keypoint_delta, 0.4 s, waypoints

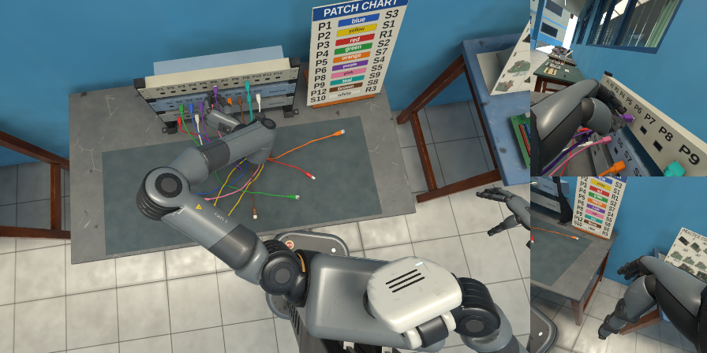R 677 971 98, -30 95 -3, -6 1 100, 96, tips 17 -13 122, 29 106 123, 6 107 125, -18 107 121. L -153 905 449, -17 38 91, 96 27 7, 0, tips 15 -40 123, 25 -62 124, 6 -50 124, -13 -41 64. Base. Camera 1196, 0 98 21, 100 0 0

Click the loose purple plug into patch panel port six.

R499501504501499500501500500t500500500i500500500m500500500r500500500 L501501509506500501497498501t503486495i499506498m500504498r500500499 B500500499
